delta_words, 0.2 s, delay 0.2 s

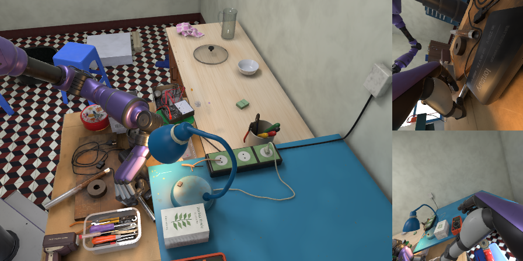R -297 720 132, 29 45 84, 96 -17 -24, 168, tips 26 -19 216, 37 182 218, 7 183 219, -22 184 213, -49 181 180. L -206 1114 621, 34 80 -50, 82 0 57, 11, tips 30 -55 196, 30 -109 198, 11 -76 130, -17 -70 115, -37 -68 105. Camera 1142, 1 74 68, 100 -2 0

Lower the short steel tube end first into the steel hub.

R right 0 tipaway 0t500500500 L right 8 down 15 near 6 tipnear 2 cw 1 tipright 2 close 1t500499500i500500500m499500500r500500500l500499500
